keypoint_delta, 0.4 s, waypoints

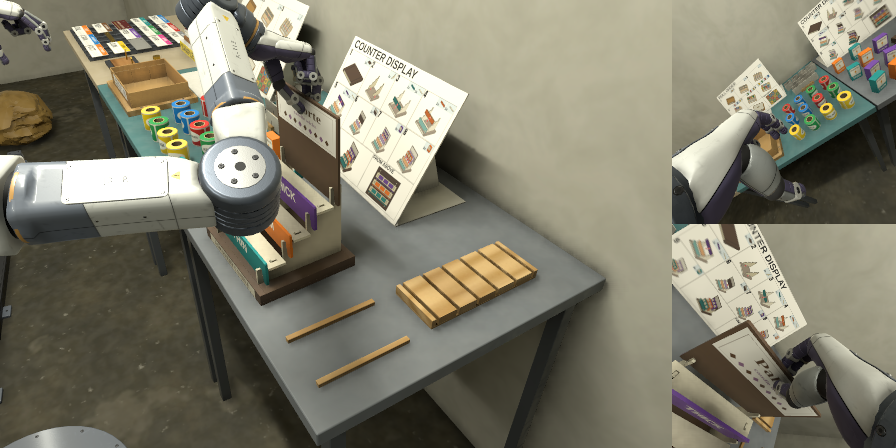R -55 375 861, 33 92 -20, 78 -14 61, 0, tips 15 39 124, 24 54 125, 6 54 125, -10 43 56, -22 42 51. L -698 390 1187, 15 98 9, -84 18 -51, 76, tips 15 -1 125, 24 -92 125, 6 -92 125, -10 -40 66, -21 -39 59. Base. Camera 664, 0 59 81, 100 0 0

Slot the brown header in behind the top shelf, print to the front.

R500506500504499503497500498t502515494i499494498m500493497r500500500l501499501 L500500500504499503496501498t500500499i500500500m500500500r500500500l500500500 B500500500
